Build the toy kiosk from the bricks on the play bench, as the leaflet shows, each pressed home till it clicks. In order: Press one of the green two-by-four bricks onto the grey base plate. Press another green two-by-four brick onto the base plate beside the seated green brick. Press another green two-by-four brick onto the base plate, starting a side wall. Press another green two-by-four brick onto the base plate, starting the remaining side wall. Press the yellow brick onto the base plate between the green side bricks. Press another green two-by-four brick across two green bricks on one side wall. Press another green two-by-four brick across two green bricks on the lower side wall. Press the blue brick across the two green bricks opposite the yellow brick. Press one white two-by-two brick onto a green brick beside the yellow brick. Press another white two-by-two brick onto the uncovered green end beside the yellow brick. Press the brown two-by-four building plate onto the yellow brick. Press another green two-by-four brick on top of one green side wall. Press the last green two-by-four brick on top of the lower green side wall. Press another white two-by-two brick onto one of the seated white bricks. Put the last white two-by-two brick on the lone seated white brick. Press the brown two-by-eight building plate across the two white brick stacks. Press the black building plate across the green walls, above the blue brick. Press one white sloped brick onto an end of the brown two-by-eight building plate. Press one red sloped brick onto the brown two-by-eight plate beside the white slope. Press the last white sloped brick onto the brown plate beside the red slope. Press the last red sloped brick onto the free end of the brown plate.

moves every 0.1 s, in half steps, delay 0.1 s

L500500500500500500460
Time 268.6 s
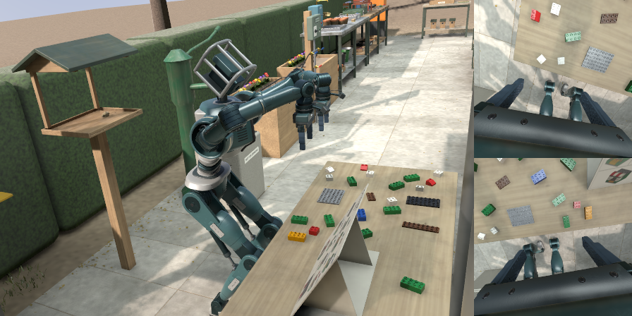C522 R550652642499600500463500407110e482609611 L582665728501600499463500407110e565621801

L495500511500496500460
L491500529500488500460
L481510557500476500460
R500500500500500500460 L473530583500466500460
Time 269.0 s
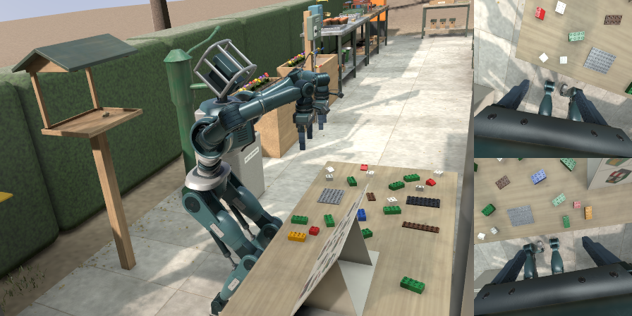C522 R550652642499600500463500407110e482609611 L581665733501600499469500405086e564621804

R496510498500500500460 L465544600500458500464
R491524491500500500460 L461550608501454502500
R486558483500500500460 L461552611501454502500
R481596477500500500461 L461554611501454502500
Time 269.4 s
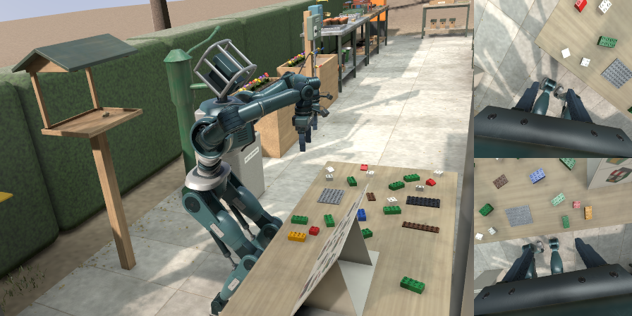C522 R548656640500600500463500407079e481610610 L574675755501600499500499400050e555629824

R476622473e474548467 L462552610501454502500
R474632470500498500500e473550468 L462552610501454502500
R472636471e477556470 L462552612503454500500
R474638470e479556473 L462552612503452500500
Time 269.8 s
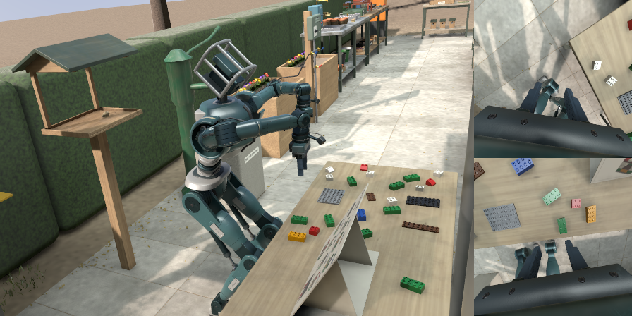C522 R543683635499600500464500407044e476620603 L565686779500600499535499406045e536642844

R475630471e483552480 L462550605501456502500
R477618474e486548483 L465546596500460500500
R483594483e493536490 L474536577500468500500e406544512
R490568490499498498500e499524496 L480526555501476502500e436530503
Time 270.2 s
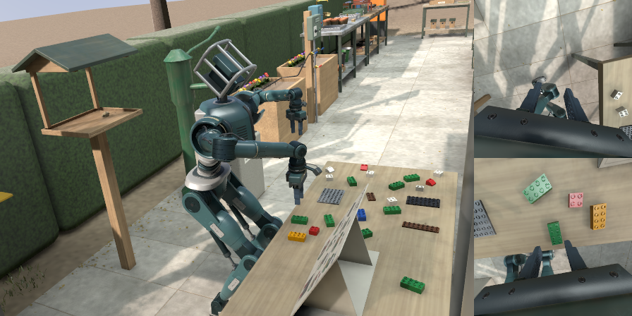C522 R537710629499600500464500407044e473632598 L558697801500600499563499422045e509655854

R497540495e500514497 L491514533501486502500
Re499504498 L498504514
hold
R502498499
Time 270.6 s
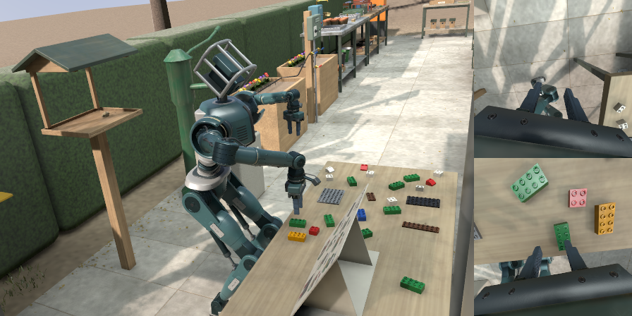C522 R537717628500600500464500407044e473635598 L556699807500600500569500428045e500659855

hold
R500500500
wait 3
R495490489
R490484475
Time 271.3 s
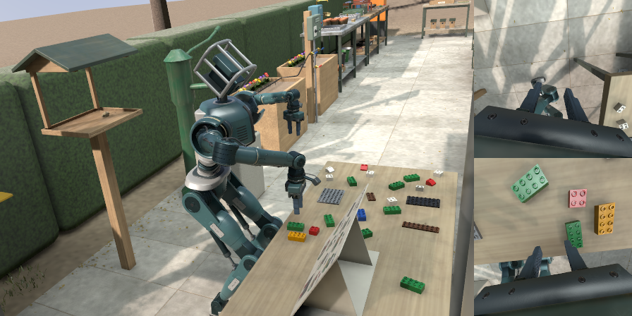C522 R537717628500600500464500407044e473635598 L556699807500600500569500428045e500659855

R481488455
R476496441500502500500
R481508455
R490516475
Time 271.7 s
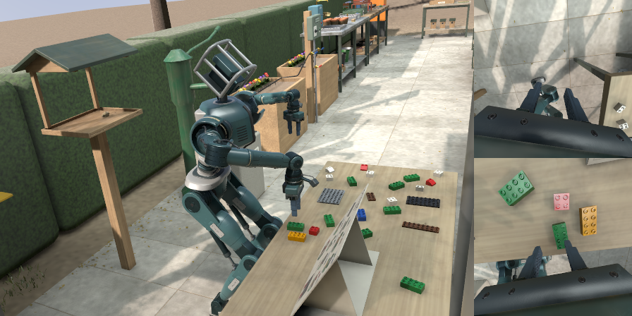C522 R533715619500600500464500407044e465636596 L556699807500600500569500428045e500659855

R496514491 L500502500
R499506498500500500500
hold
hold
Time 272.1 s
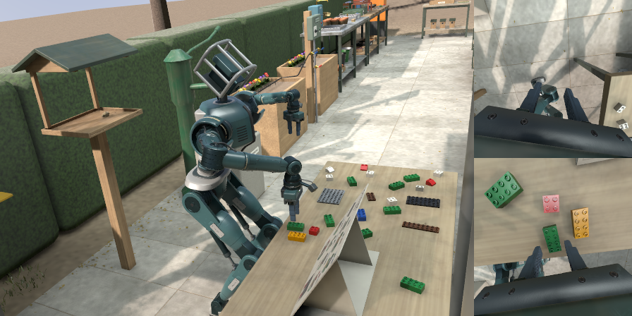C522 R531717616500600500464500407044e464637595 L556699807500600500569500428045e500659855

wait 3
R502522499
R503544500e509520499
R500550500e509526499
R502540499
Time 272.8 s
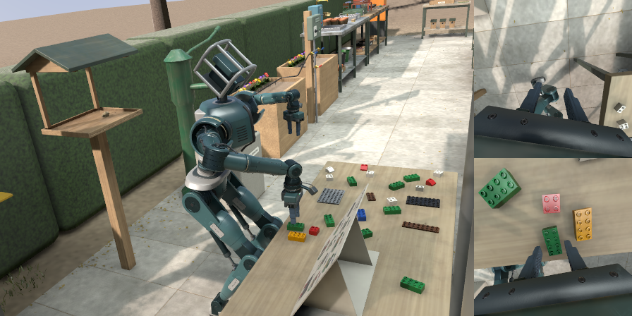C522 R532722616500600500464500407044e465639595 L556700807500600500569500428045e500659855

R502526499
R500514500500500500460
R498506501500500500460
R500502500500500500460
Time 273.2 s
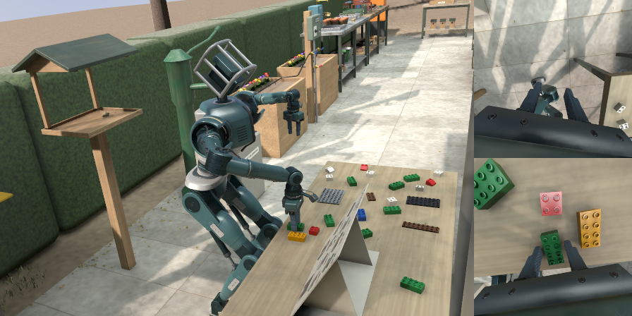C522 R532728616500600500464500407040e466642595 L556700807500600500569500428045e500659855

hold
hold
R500500500
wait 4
R500472500
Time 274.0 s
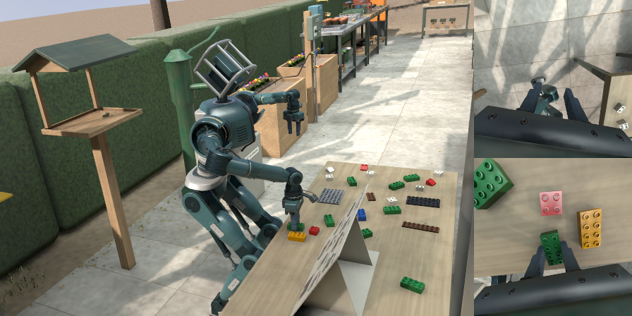C522 R532729616500600500464500407030e467642595 L556700807500600500569500428045e500659855

R505446504500504500500
R530438528500528500500
R559448556500554500500
R585468579500576500500e601472532
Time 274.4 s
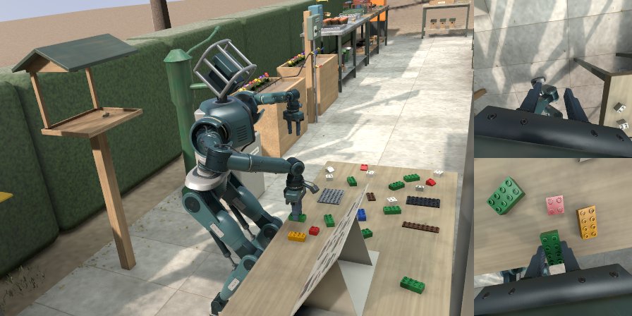C522 R536718620500600500451500413030e467640596 L556699806500600500569500428045e500659855

R597490593503590500500
R603502598502598499500
R605504600502598499500
R605504600502598499500
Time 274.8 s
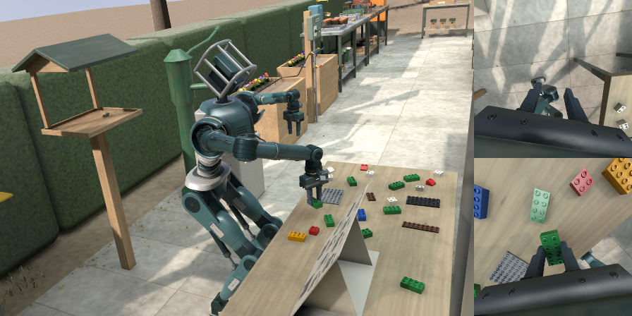C522 R554716637499600500411499454030e491636605 L556700807500600500569500428045e500659855

R603504598502596499500e604506593
R595512590500588497500
R579522574499574498500
R549536546502548499500
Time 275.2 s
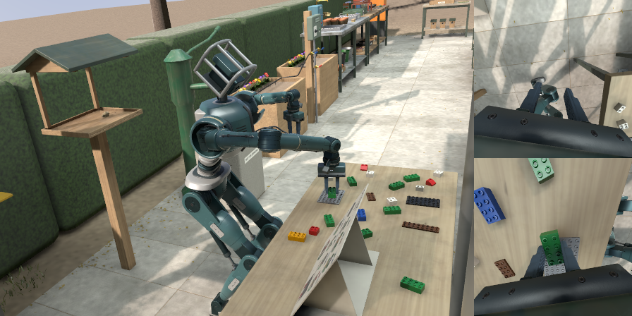C522 R578718660500600500404500529030e514638624 L556699807500600500569500428045e500659855

R523540518502522499500
R506528501
hold
hold
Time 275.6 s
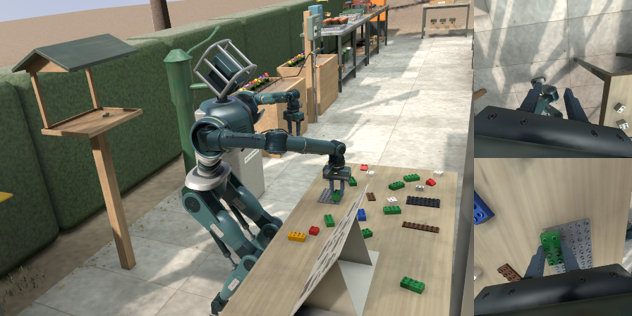C522 R583724664500600501410499543030e520643632 L556699806500600500569500428045e500659855

hold
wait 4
R499504498
R496506498498498501500
R496508498
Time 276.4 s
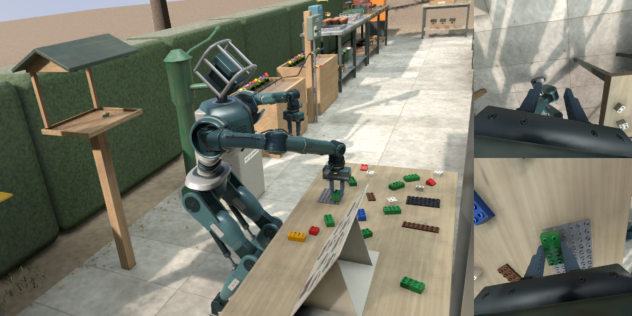C522 R583724664500600500410500543030e520643632 L556699807500600500569500428045e500659855

R498508501
R500508500
R500508500
R500512500
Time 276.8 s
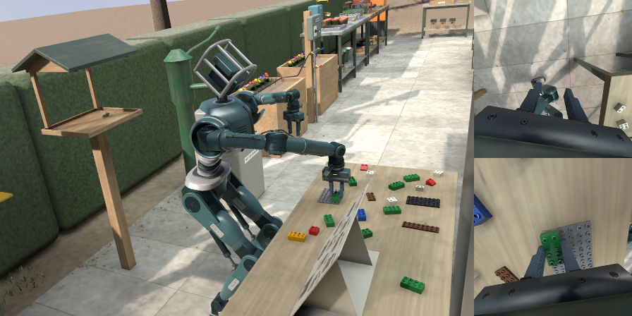C522 R582726664499600500409499542030e520644632 L556699807500600500569500428045e500659855

R500518500
R500524500
R500530500
hold
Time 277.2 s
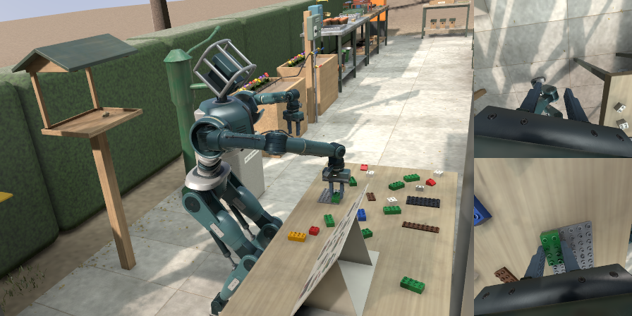C522 R582726664500600500409500542030e520645633 L556699807500600500569500428045e500659855

hold
hold
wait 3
R500512500
R500502500500500500511
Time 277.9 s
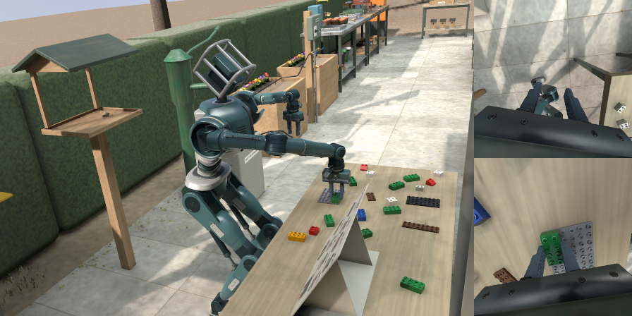C522 R582727664500600500409500542030e520645633 L556699807500600500569500428045e500659855

R500500500
hold
hold
R500496500500500500503
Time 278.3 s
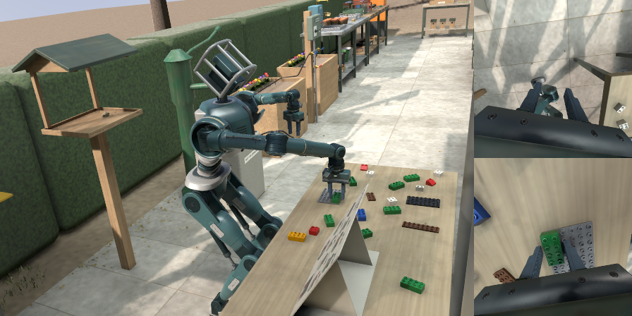C522 R582727664500600500409500542041e520645633 L556699807500600500569500428045e500659855

R499476498500502500500
R494452495502508499500 L500500500
R475440478502530499500
R454444459500556500500
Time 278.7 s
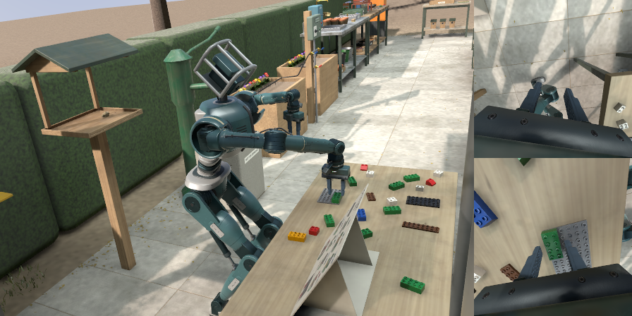C522 R581720663500600500412500547044e519642631 L556699807500600500569500428045e500659855

R438462443501576502500e446452440
R432478438501586502500
R430484435501590502500
R430484435500590500500
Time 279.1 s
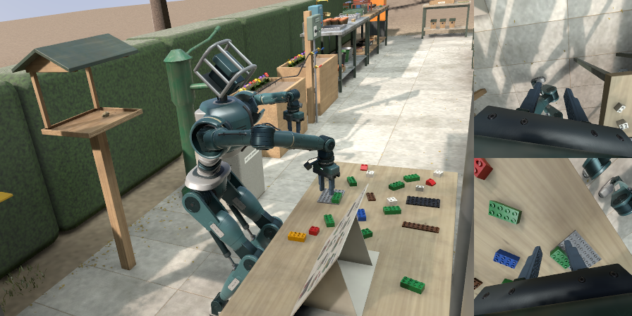C522 R568713651500600500452500588044e508632619 L556699807500600500569500428045e500659855

R430484435500590500500
R430484435501590502500
R430486435501590502500
R428486436500590503500e417502458
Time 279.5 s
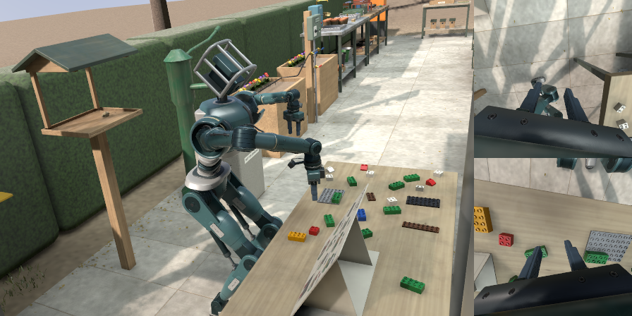C522 R552709637501600501517499598044e491628607 L556699807500600500569500428045e500659855

R428484436500590503500e411514460
R430484435500590500500e406526464
R430486435500590500500
R430486435501590502500
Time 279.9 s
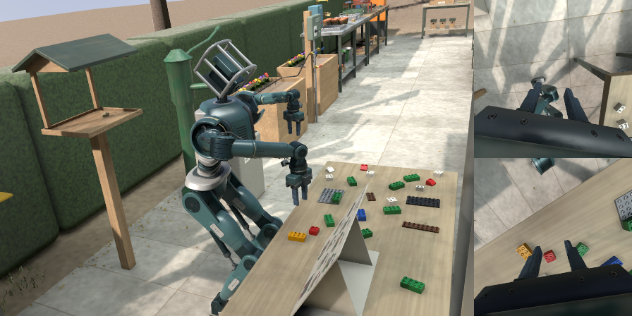C522 R537706623501600500575499566044e471630598 L556699807500600500569500428045e500659855

R431484436501588502500
R431484436500588500500
R430486435500590500500
R430486435501590502500
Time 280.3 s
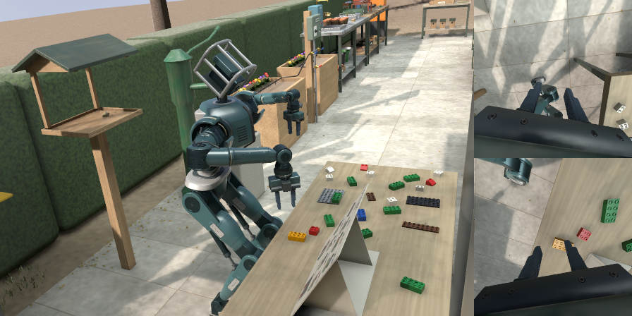C522 R521702609501600500600499505044e450636595 L556699807500600500569500428045e500659855

R431484433501590502500
R431484433500590503500
R430484435500590503500
R430484435500588500500
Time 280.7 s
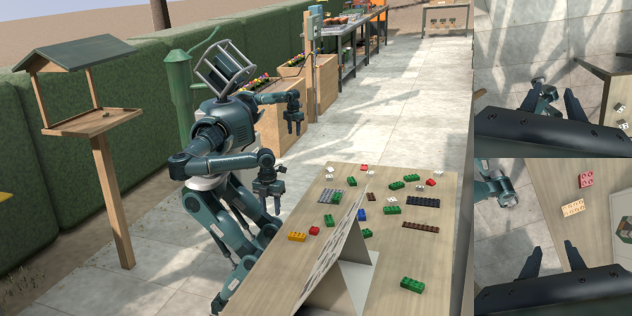C522 R506699594500600500581500441044e433644597 L556699807500600500569500428045e500659855

R430484435500588500500
R430486435500588500500
R434486441501582502500
R442488448501572502500e476524514
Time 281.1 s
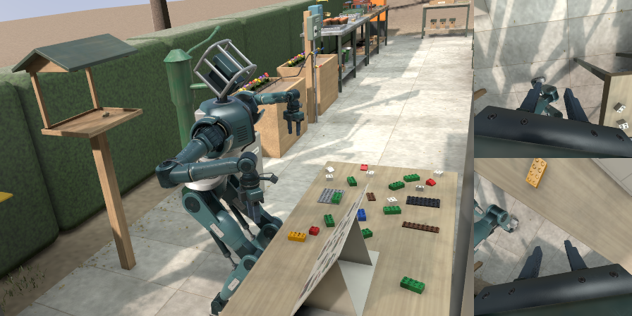C522 R491695580501600500527500404044e420652601 L556699807500600500569500428045e500659855

R458490461498554501500
R473494472498536501500
R485498486500518500500
R495500496500506500500
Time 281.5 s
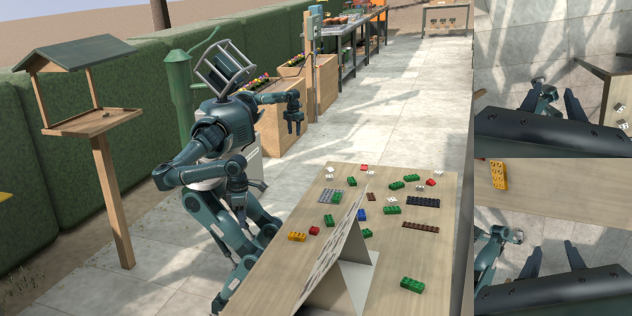C522 R482693573500600500491500400044e416656604 L556699807500600500569500428045e500659855

R500500500
hold
hold
hold
B502501504
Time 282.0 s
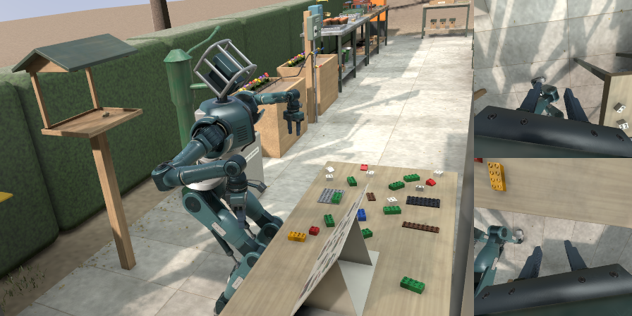C522 R482693573500600500490500401044e416656604 L556699807500600500569500428045e500659855

B509505515
B520510531
B529516547
B536520558
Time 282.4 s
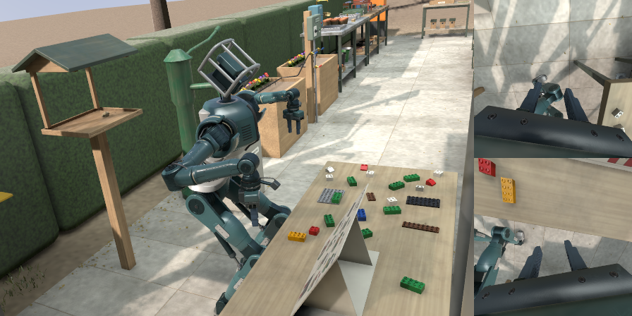C522 R498693575501600500496500400044e426656602 L557699813500600500574500432045e499659857

B540523565
B542525569
B542524568
B538522562
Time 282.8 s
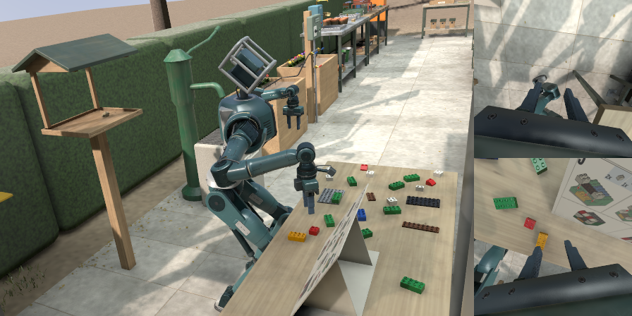C522 R548693589500600500516500401044e470656601 L559699834500600500585500448045e493659865

B532518553
B524513540
B514508524
hold
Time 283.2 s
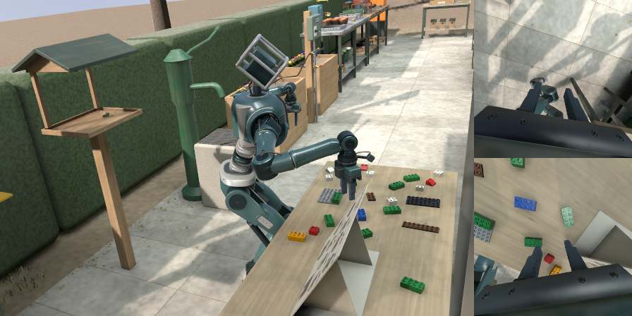C522 R582693605500600500530500405044e507656607 L557700849500600499592500461045e487659870

hold
hold
hold
hold
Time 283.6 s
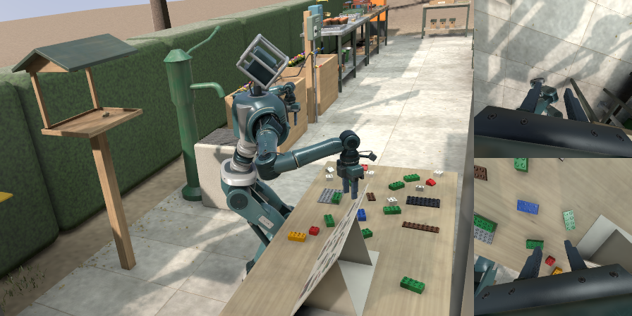C522 R583693606500600500531500405044e510656608 L557699850500600500592500462045e486659871

hold
R506508491
R514520478
R524546464
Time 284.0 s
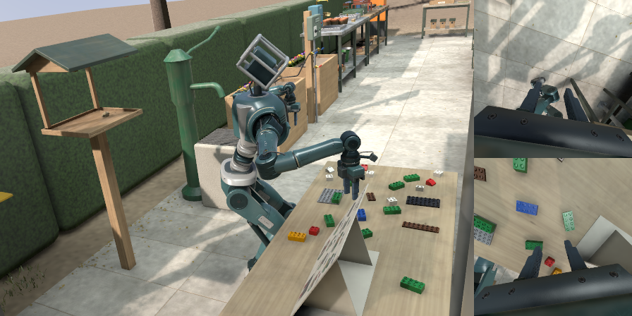C522 R584695605500600500531500405044e510656608 L557699850500600500592500462045e486659871

R531570457
R532582455
R527578459
R519562472499498498500
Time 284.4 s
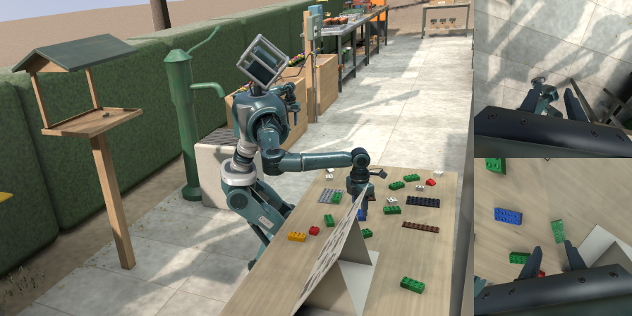C522 R590709596500600500531500405044e515652607 L557699850500600500592500462045e486659871

R510544486
R504522495
hold
R500500500
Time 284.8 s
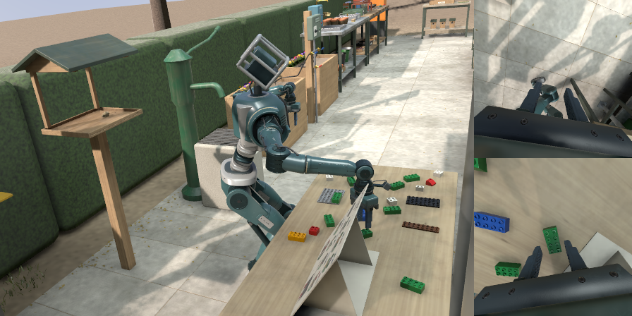C522 R592717593500600500532500405044e519650607 L557699850500600500592500462045e486659871

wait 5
R497522500
R496544501
R496550501
R500540500
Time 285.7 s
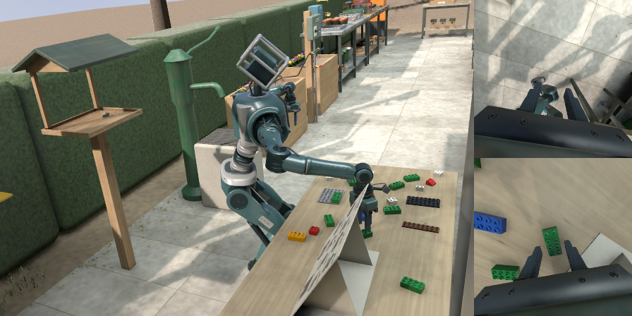C522 R591722593500600500532500405044e519650607 L557699850500600500592500462045e486659871

R500526500
R500514500500500500460
R500506500500500500460
R501502502500500500460
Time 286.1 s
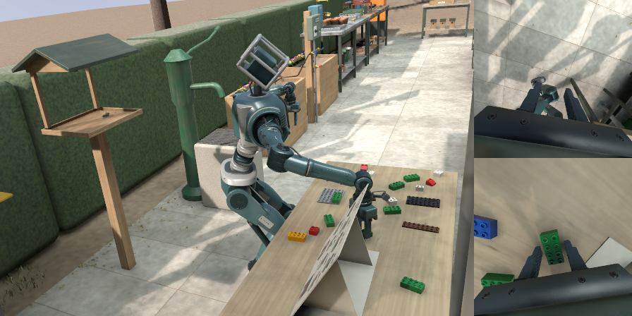C522 R591728593500600500532500405044e521650607 L557699850500600500592500462045e486659871

R501500502500500500465
hold
hold
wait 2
R500474500
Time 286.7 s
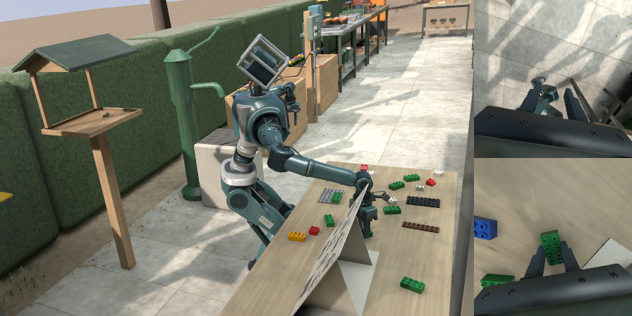C522 R591728593500600500532500405030e521650607 L557699850500600500592500462045e486659871

R500448503500496500500
R498440521500472500500
R497446541500444500500
R499466557500426500500
